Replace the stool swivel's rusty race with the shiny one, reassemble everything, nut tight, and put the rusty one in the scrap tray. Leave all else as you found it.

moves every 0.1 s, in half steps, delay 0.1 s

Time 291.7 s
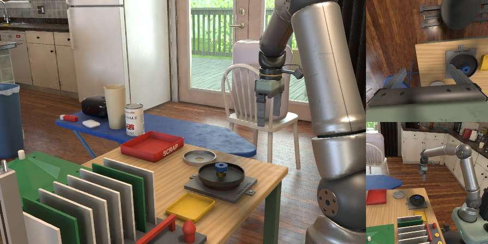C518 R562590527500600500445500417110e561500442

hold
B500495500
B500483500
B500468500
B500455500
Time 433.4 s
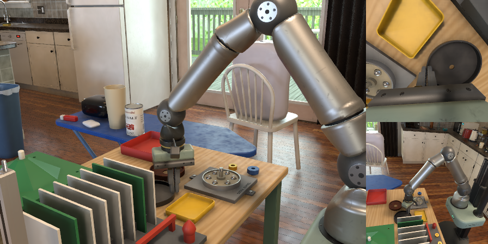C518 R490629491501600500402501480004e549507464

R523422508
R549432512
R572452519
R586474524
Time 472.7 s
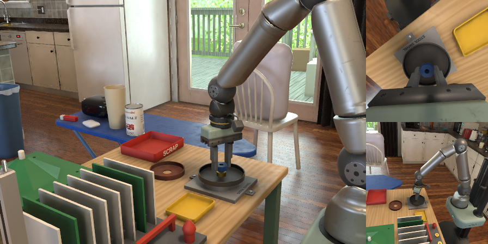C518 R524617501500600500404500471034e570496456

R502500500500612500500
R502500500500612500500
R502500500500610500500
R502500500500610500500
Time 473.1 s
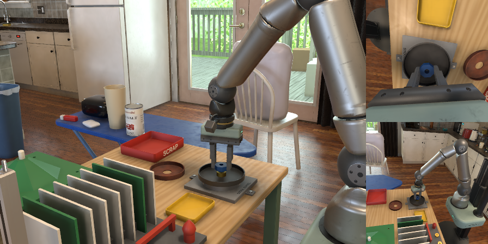C518 R524618501500600500410500544034e568496454

R502500500500610500500
R502500500500610500500
R502500500500610500500
R502500500500610500500
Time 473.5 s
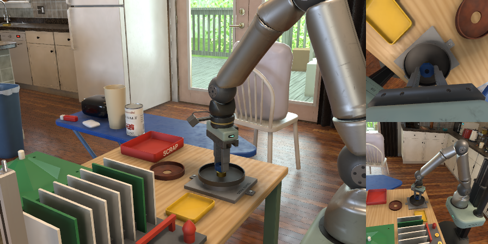C518 R524618501500600500473500596034e566496451

R502500500500594500500
R502500500500550500500
R502500500500514500500
hold
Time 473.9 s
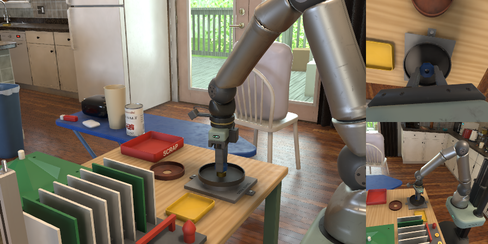C518 R524618501500600500536500593034e564496449

hold
R502500500500500500514
hold
hold
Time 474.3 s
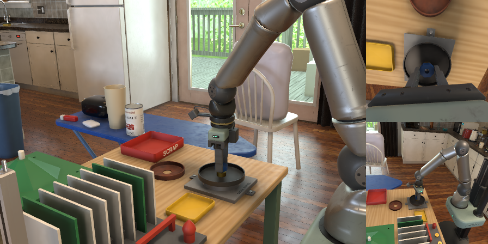C518 R524618501500600500537500593049e564496449

hold
R500500500500480500500
R500500500500436500500
R498500500500402500500
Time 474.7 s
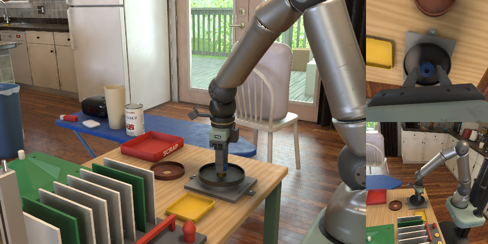C518 R524618501500600500525500597048e564496449

R500502500500388500500
R500502500500386500500
R500500500500386500500
R500498500500386500500
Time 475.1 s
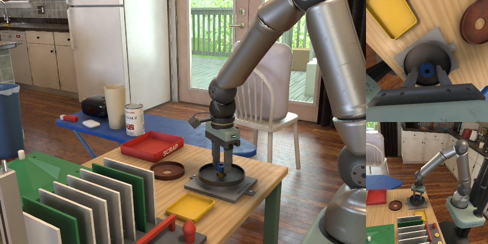C518 R524618501500600500435500576048e567496453

R500500500500388500500
R500500500500388500500
R500500500500386498500
R500500500500386500500
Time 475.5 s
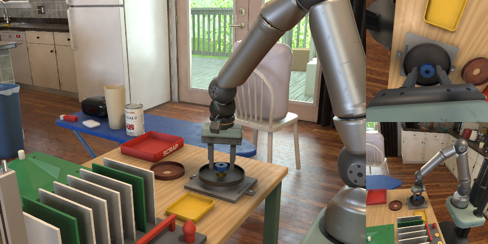C518 R524618501500600500401500510048e569496454

R500500500500386500500
R500500500500386500500
R500500500500386500500
R500500500500388500500
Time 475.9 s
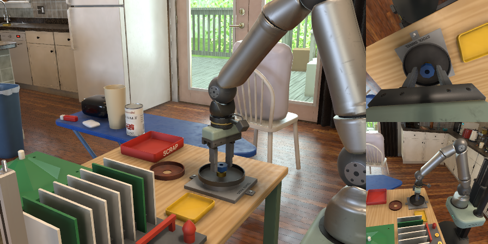C518 R524618501500600500429500430048e571496457

R500500500500388500500e515502515
R500500500500386500500
R502500500500386500500
R500500500500404500500
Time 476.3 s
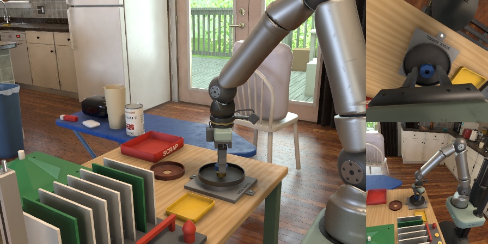C518 R524618501500600500508500400048e574496459

R500500500500450500500
hold
hold
R500500500500500500500
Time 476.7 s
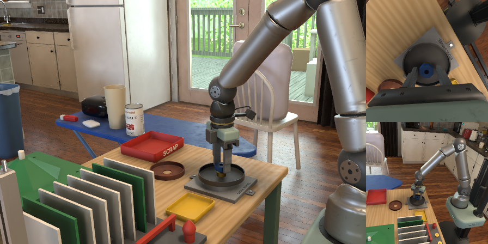C518 R524618501500600500540500408048e575496460

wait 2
R500500500500500500460
R500500500500500500460
R500500500500500500460
R500500498500500500490
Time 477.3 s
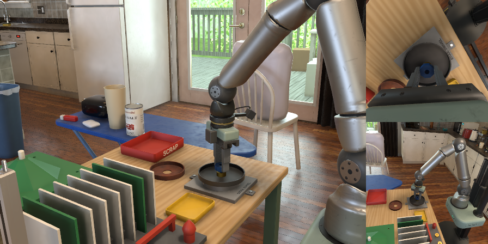C518 R524618501500600500540500408035e575496461

R500500500500518500490
R502500500500558500490
R502500500500592500500
R502500498500604500500
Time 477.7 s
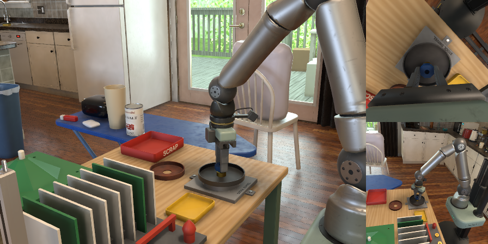C518 R524618501500600500511500401034e574496460

R502500498500606500500
R502500500500606500500
R502500500500606500500
R502500500500606500500
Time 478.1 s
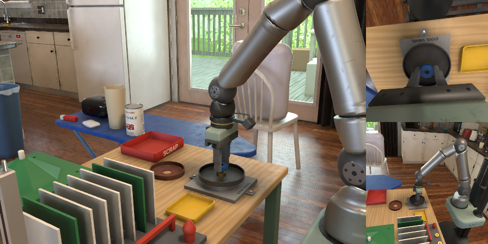C518 R524618501500600500436500423034e572496457

R500500500500606500500
R500500500500606500500
R500500500500606500500
R502500500500606500500
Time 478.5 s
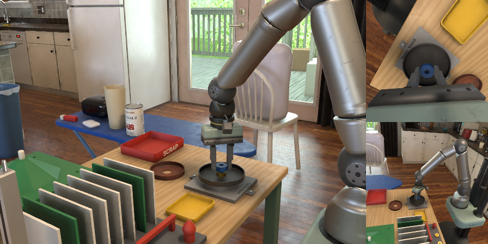C518 R524618501500600500400500504034e570496455

R502500500500606500500
R502500500500606500500
R502500500500592500500
R502500500500562500500
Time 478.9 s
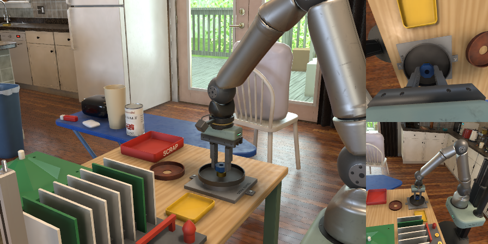C518 R524618501500600500426500567034e568496453

R502500500500536500500
R502500500500528500500
R502500500500528500500
R502500500500528500500
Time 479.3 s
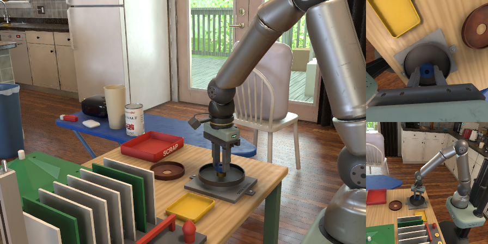C518 R524618501500600500451500587034e566496452

R502500500500526500500
R502500500500526500500
R502500500500526500500
R502500500500520500500
